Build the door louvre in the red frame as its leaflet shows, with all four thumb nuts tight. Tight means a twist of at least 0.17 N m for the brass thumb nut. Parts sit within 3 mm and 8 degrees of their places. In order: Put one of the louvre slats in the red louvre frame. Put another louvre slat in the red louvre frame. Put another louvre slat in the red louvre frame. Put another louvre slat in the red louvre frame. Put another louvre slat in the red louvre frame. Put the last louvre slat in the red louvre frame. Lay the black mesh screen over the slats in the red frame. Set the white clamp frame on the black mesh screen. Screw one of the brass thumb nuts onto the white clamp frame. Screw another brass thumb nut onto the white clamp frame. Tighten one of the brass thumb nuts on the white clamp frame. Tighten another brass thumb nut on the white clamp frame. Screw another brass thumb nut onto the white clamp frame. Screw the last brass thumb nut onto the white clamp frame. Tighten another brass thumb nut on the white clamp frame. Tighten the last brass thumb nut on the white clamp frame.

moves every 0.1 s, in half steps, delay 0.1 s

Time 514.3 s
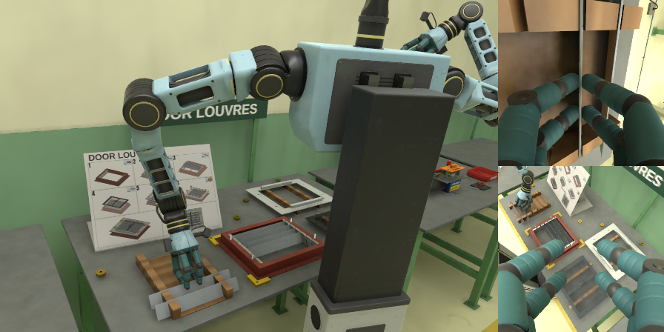C520 R625516566424565500500501600030t519477631i519523631m481523631r481477631e687540524 L476662460534581453547442434000t518507632i519492632m481492632r481507632e446546460

L489474512t500482488i500529480m500529480r500470479
L481456522t500482489r500470479
L479442533
L482434541r500471480
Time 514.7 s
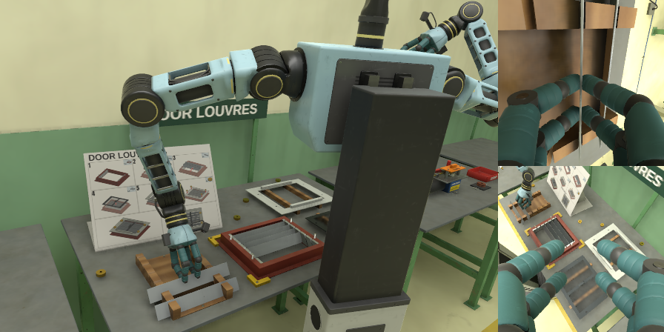C520 R625516566424565500500501600030t519477631i519523631m481523631r481477631e687540524 L473655464534582453547442433000t518506630i519494630m481494631r481505631e445542458

L491438544
L505450544
L516468535
L514482522
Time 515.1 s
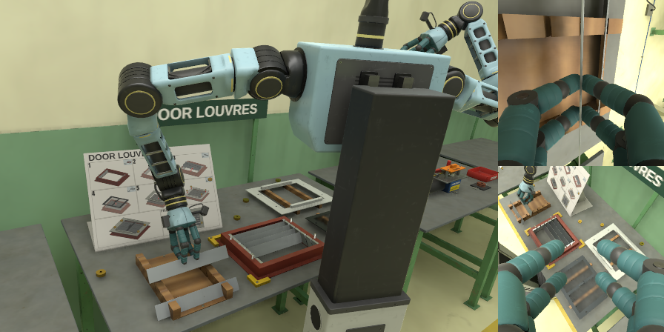C520 R625516566424565500500501600030t519477631i519523631m481523631r481477631e687540524 L473648470534582453547442433000t518506630i519494630m481494631r481505631e444538457

hold
hold
hold
hold
hold
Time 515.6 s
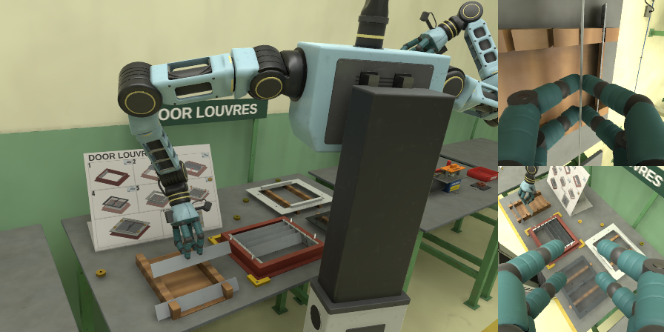C520 R625516566424565500500501600030t519477631i519523631m481523631r481477631e687540524 L474647471534581453547442434000t518506630i519494630m481494631r481505631e444538458

L510500508
L525498519
L548498543
L570496562498502501500e503534541
L589498580
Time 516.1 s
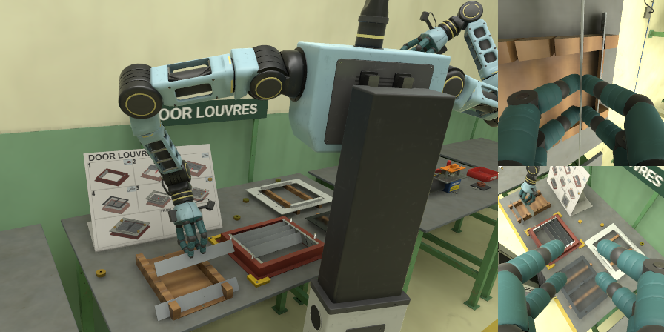C520 R625516565424566500500501600030t519477631i519523631m481523631r481477631e687540524 L480647476534581453547442434000t518506630i519494630m481494631r481505631e445541460

L599496588499502503500
L604496595499502503500
L606494595
L607496597
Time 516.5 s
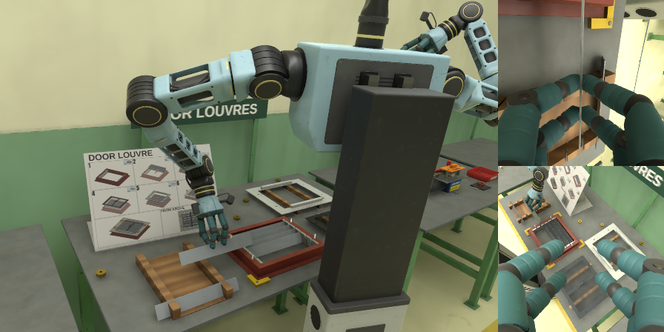C520 R625516566424566500500501600030t519477631i519523631m481523631r481477631e687540524 L494647489532581451547442434000t518506630i519494630m481494631r481505631e447550471

L607496597498500501500
L607496597e548556598
L607494597499502503500
L607494597
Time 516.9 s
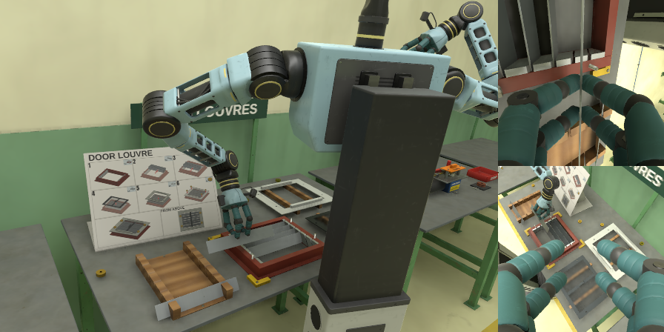C520 R625516566424566500500501600030t519477631i519523631m481523631r481477631e687540524 L513646506531581450547441434000t518506630i519494630m481494631r481505631e454559486

L605496593501502502500
L595502578
L582510558500500500500
L561522527t500484491i500527482m500528481r500471479
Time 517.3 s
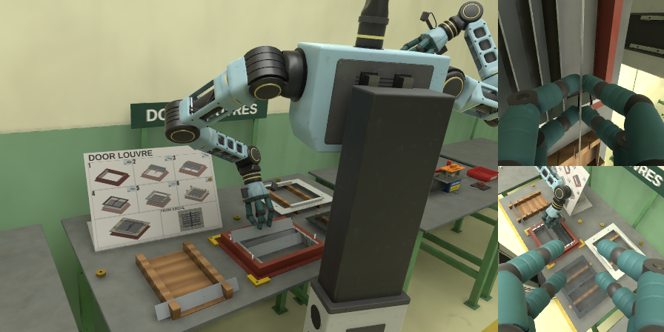C520 R625516566424566500500501600030t519477631i519523631m481523631r481477631e687540524 L527646518530581449547441434000t518506630i519494630m481494631r481505631e465566499

L541530504
L524530489
L513524487
L505514489
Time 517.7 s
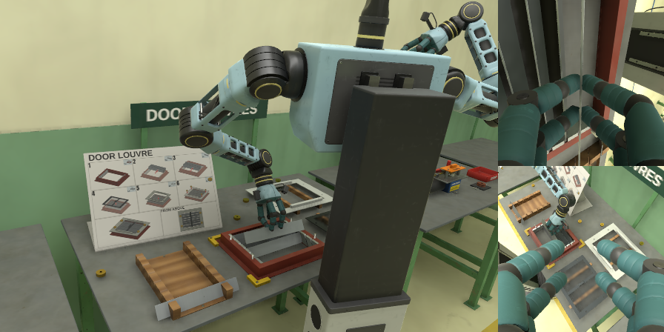C520 R625516566424565500500501600030t519477631i519523631m481523631r481477631e687540524 L534651520530581449547441434000t518506630i519494630m481494631r481505631e470569501

hold
hold
hold
hold
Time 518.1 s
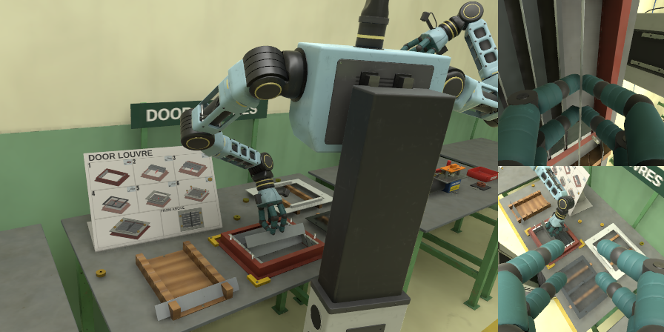C520 R625516566424565500500501600030t519477631i519523631m481523631r481477631e687540524 L534652519530581450547442434000t518506630i519494630m481494631r481505631e470569500

hold
hold
hold
L496500498
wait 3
L502500496499500503500t500486493i500524485m500526483r500474482
L504502495t500490495i500518489m500521487r500479487
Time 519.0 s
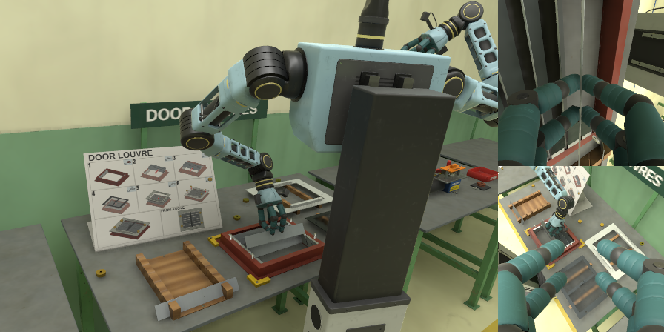C520 R625516566424565500500501600030t519477631i519523631m481523631r481477631e687540524 L534652519530581450548442434000t518506630i519494630m481494631r481505631e470569500

L506504494t500493497i500515493m500517491r500483490
L506506494t500494498i500512494m500514493r500485492
L506508494t500495499i500509496m500512494r500487494
L508510494t500496499i500508496m500510495r500489494
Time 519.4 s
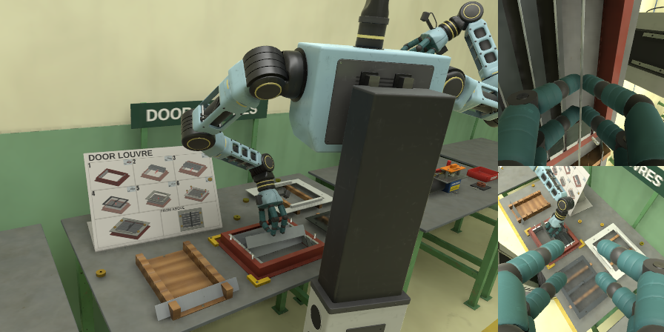C520 R625516566424565500500501600030t519477631i519523631m481523631r481477631e687540524 L535653519529581449548442434000t518507630i519494631m481493631r481506631e471570501

L508514490502498499500t500497499i500507497m500509496r500490495
L507516488505496497500i500506497r500491495
L504514488509496499500m500508496r500491496
L502510489514498503500i500505497r500492496
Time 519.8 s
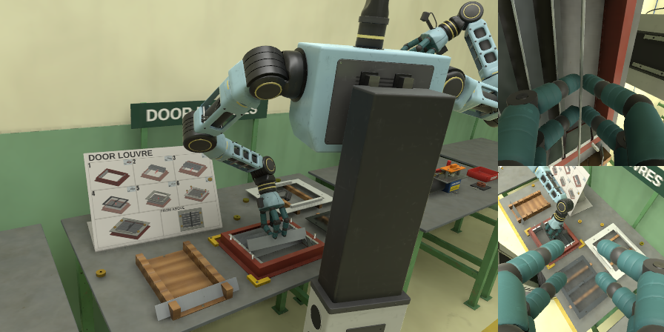C520 R625516566424565500500501600030t519477631i519523631m481523631r481477631e687540524 L537656517530582451549443434000t518507631i519493631m481493631r481506631e472571499

L502506489522500512500t500498499i500505498
L504506488529500519500m500507497e485488496
L506506487537500526500
L506506487540498528500r500493497
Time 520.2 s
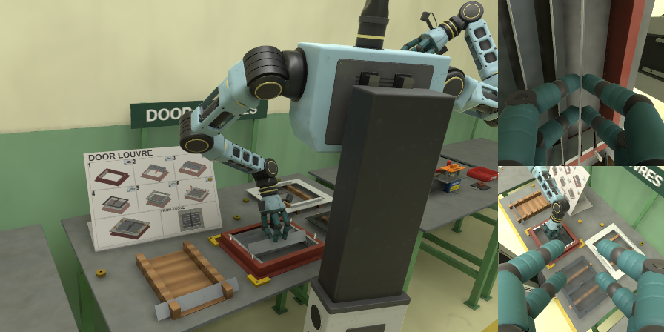C520 R625516566424565500500501600030t519477631i519523631m481523631r481477631e687540524 L537657516523590463553457427000t518507631i519492631m481492631r481506631e470570498

L506506487542498527500
L506508487542498527500i500505498
L509514484537500523500
L509518482530500521500t500498499i500504498m500506497r500495498
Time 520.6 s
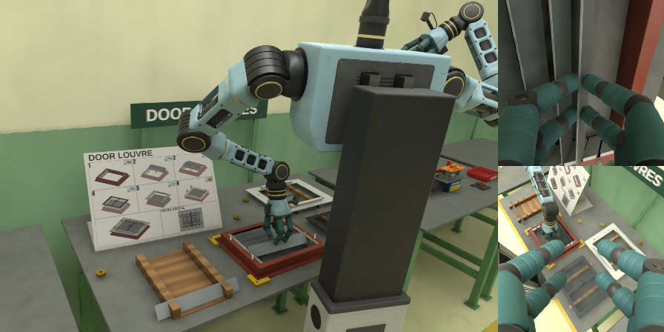C520 R625516566424565500500501600030t519477631i519523631m481523631r481477631e687540524 L538659515509598484558482421000t518508631i519492631m481492631r481506631e469571497

L509518484524500515500t500499500i500502499m500502499r500498499
L507514488517500511500t500501500i500499500m500499500r500501500
Lt500504500i500497500m500498500r500503500
L502504496505500504500t500505500i500496500m500497500r500504500
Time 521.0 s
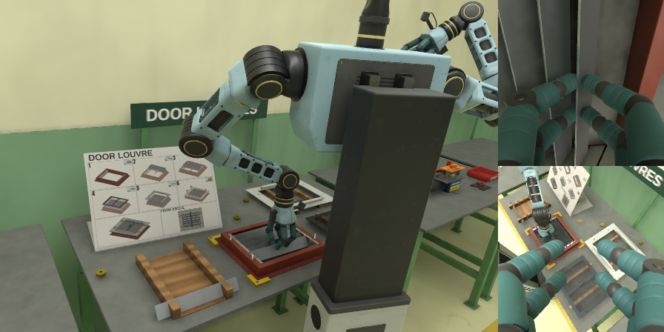C520 R625516566424565500500501600030t519477631i519523631m481523631r481477631e687540524 L539661513503600494559494419002t518508631i519490632m481490632r481508631e472573496

hold
Lm500498499
Lr500502500
Lr500502500
